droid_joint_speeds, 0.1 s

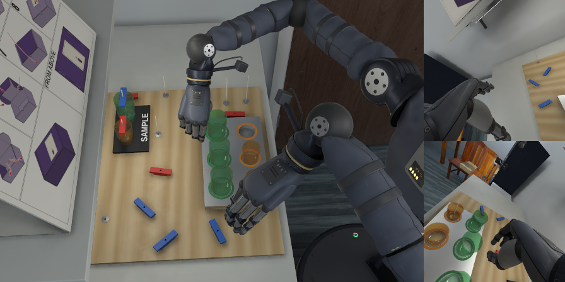R joints 26 86 -22 99 117 -67 -49, 461 -414 139, 2 5 -100, 58 81 5, 6, tips 15 32 124, 15 62 126, 6 44 74, -10 40 66, -21 39 59. L joints 111 4 -76 88 -106 101 -100, 504 -83 344, 0 0 -100, -100 0 0, 96, tips 15 12 123, 21 -106 124, 4 -106 125, -13 -107 122, -28 -104 102. Torso joints 686. Camera 771 259 1140, -26 -52 -81, -89 45 0

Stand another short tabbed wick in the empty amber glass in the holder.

[0.54, -0.51, -0.02, -0.89, -0.51, -0.62, -0.15, 0.94, 0.000, 0.000, 0.000, 0.000, 0.000, 0.000, 0.000, 0.000, 0.000, 0.000, 0.000, 0.000, 0.000, 0.000, 0.000, 0.00, 0.00, 0.00, 0.00, 0.00, 0.00, 0.00, 0.00, 0.000, 0.000, 0.000, 0.000, 0.000, 0.000, 0.000, 0.000, 0.000, 0.000, 0.000, 0.000, 0.000, 0.000, 0.000, 0.000]
